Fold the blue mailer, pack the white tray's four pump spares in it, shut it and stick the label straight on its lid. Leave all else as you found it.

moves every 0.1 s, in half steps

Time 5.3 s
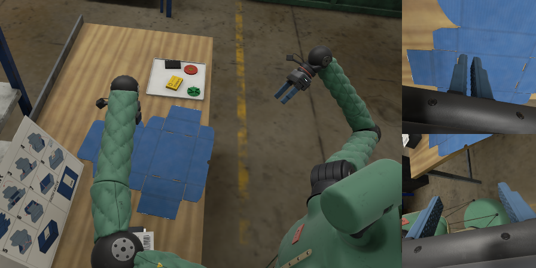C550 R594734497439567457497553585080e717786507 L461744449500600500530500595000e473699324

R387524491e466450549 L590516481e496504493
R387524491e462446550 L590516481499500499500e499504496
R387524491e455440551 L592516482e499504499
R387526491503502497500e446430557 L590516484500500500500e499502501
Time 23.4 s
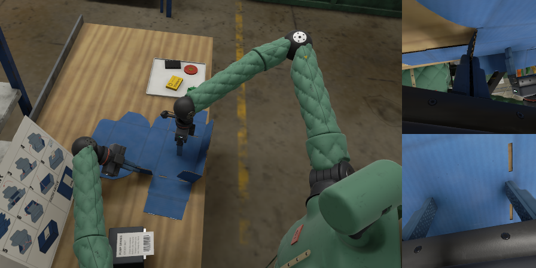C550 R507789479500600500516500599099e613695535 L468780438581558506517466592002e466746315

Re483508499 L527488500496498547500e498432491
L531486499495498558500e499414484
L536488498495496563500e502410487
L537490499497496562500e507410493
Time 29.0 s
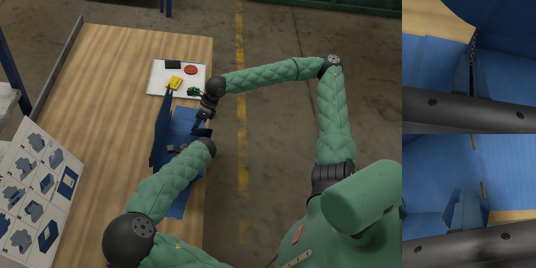C550 R518780492465588468516539591000e657725542 L490778438439578511517500599002e481681326

R510496553
hold
hold
hold
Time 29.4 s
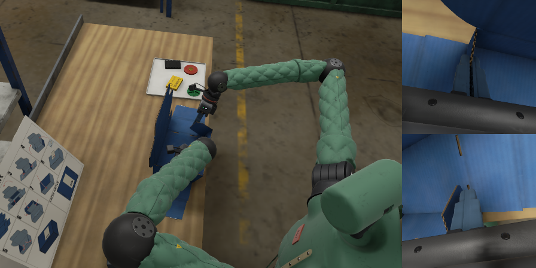C550 R519779497464587467516540590000e661729542 L490778438439578511517500599002e481681325

hold
hold
R473498530499498493500e457466503
R444500564499494484500
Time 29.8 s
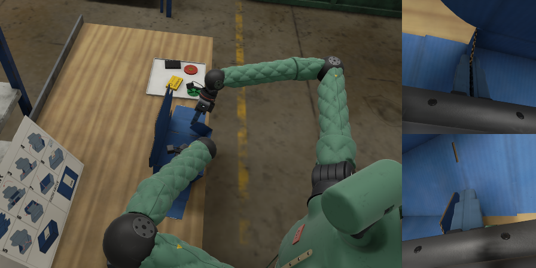C550 R515780501467588466516540590000e659727542 L490778438439578511517500599002e481681325

R431502576501492480500
R429500574500492482500
R429498564496494487500
R423498555493496493500e393462491
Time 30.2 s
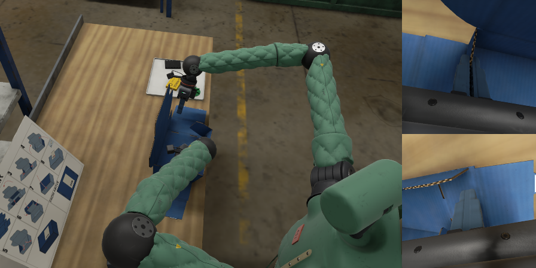C550 R499780517480591463516540590000e638711542 L490778438439578511517500599002e481681325

R425500530486498499500e405484493
R433504501477498502500e420500494
R458506474473496500500e438512497
R484508458470496497500e456518499
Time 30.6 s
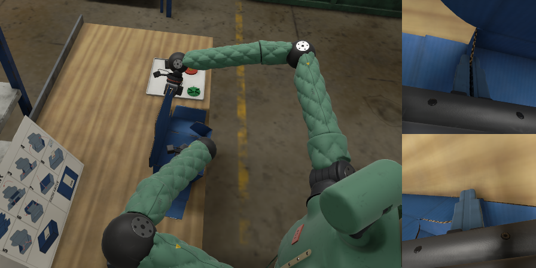C550 R488782517482585450515553584000e622709540 L490778438439578511517500599002e482680325

R526506466483500502500e508508503
R561506478500506508500e563508508
R572504473512510513500e592518509
R567504458519512515500
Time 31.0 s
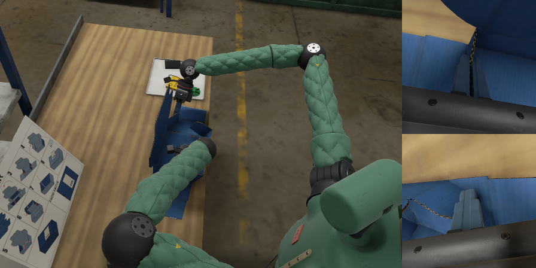C550 R499784510474582449515555582000e634712542 L490778438439578511517500599002e481680325

R551504440523512514500
R538502428525510513500
R517498423522508513500
R498498423521506511500
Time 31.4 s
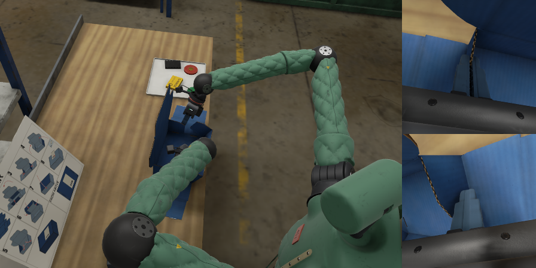C550 R505784495462586467516542589000e646715542 L490778437438578511517500598002e481681325

R478498431516504509500
R461498436512504511500e440454492 L496518498
R449498452508504509500
R447498467505502506500
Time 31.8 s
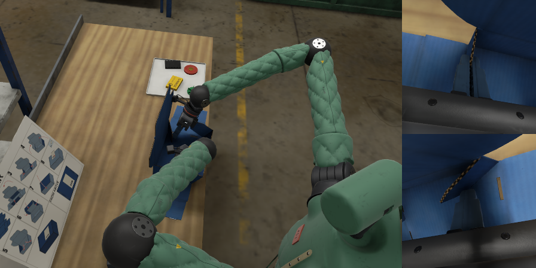C550 R496785484456586476517535592000e636705540 L490778437438578511517500599002e481680326

R463496482
R492496494
R522494513
R541494525
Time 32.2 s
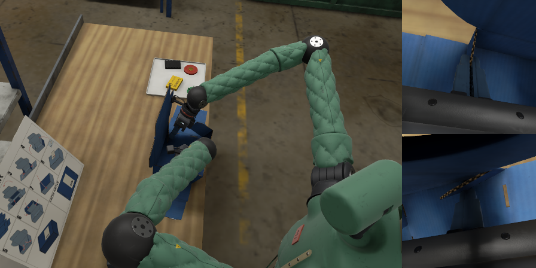C550 R496784484455586476516534593000e633702539 L490778437438578511517500599002e482680326

R549494531
R549490528503500500500
R547460517515502502500
R544426504528504504540e548510500
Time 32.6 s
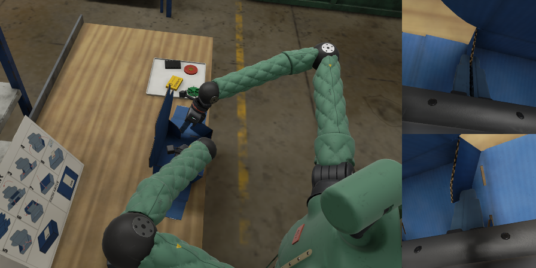C550 R505781489454587480516531594000e647710541 L490778437438578511517500599002e481680325

R547416501536504508540
R552428507536502510540
R559446517533502513540
R560464524529502514523
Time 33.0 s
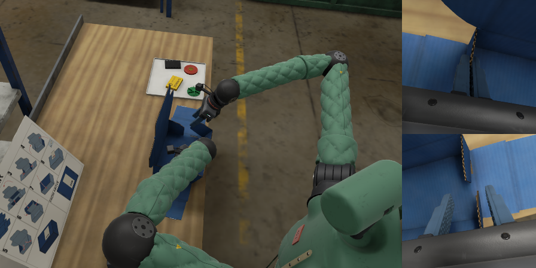C550 R518765492446584505517505598051e660719541 L490778437438578511517500599002e481681326

R539480516518502511500
R515492505
hold
hold
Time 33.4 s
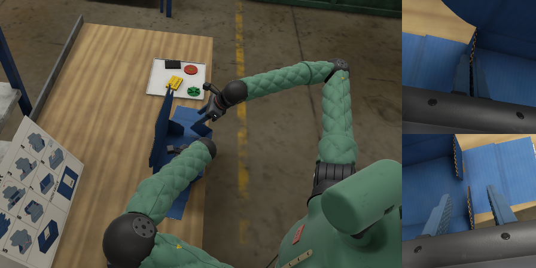C550 R521764494443582510518500598050e665729541 L490778437438578511517500599002e481681325

hold
hold
R485538492
R468578486501502499500
R459588491e443440503
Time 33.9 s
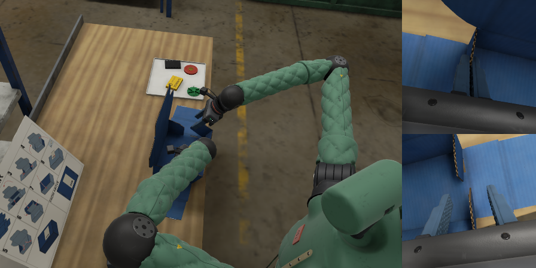C550 R518772493444582510518500598050e661723541 L490778437438578511517500599002e481681325

R458576498
R454552506
R451528509
R456516508
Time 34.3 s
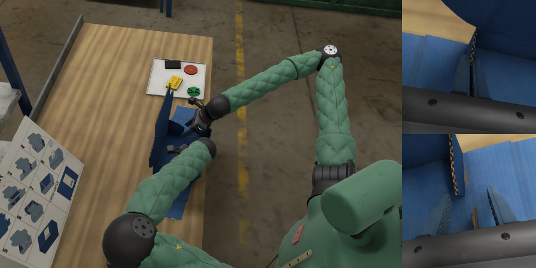C550 R509783493444582511519500598050e649711541 L490778437438578511517500599002e481681326

R464516505500500503486
R479514503
R490508501500500503460
R497504500500500503464
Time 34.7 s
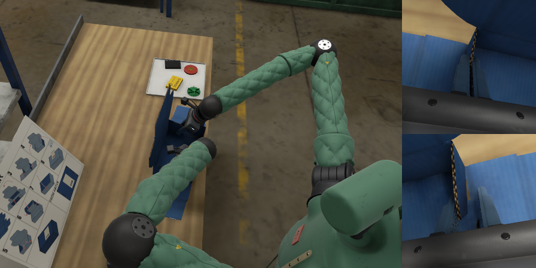C550 R502786495445583511519500598016e642706540 L490778437438578511517500599002e481681326

hold
hold
hold
hold
R500504500 L496518498499500496524
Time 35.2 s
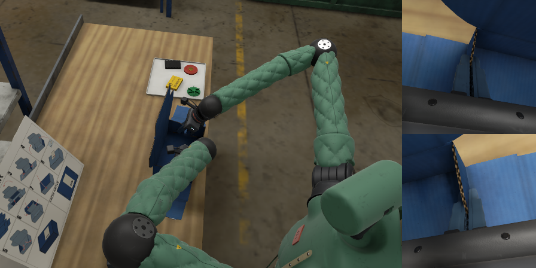C550 R502786495445583511519500598002e642705540 L490778437438578511517500599002e481681326

R500504500501500504500
hold
L501496499
R501506499 L510490496499502496500
